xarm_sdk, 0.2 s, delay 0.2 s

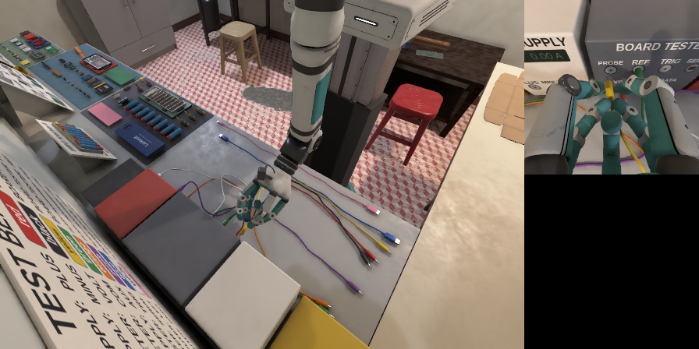R 554 159 100, 85 7 -53, -37 -62 -69, 23, tips 0 -29 147, 26 -9 146, 6 6 146, 12 -17 93, -8 -3 146. Base. Camera 717 393 669, -40 -44 -80, -72 70 -3
arm.set_servo_cartesian([553.6, 159.2, 99.8, -127.4, -30.0, -64.1])
arm.set_gripper_position(123)
arm.move_thumb(0.0, -28.7, 146.7)
arm.move_index(26.4, -9.2, 146.2)
arm.move_middle(5.5, 6.3, 146.4)
arm.move_ring(12.4, -17.3, 93.0)
arm.move_little(-7.9, -3.2, 146.4)
base.move(0.0, 0.0, 0.0)

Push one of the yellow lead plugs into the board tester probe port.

arm.set_servo_cartesian([555.4, 159.0, 99.7, -127.4, -29.9, -64.1])
arm.set_gripper_position(114)
arm.move_thumb(0.0, -28.8, 146.7)
arm.move_index(26.6, -9.1, 146.4)
arm.move_middle(4.0, 4.2, 144.9)
arm.move_ring(12.3, -17.3, 93.2)
arm.move_little(-5.5, -2.3, 144.8)
base.move(0.1, 0.0, 0.0)
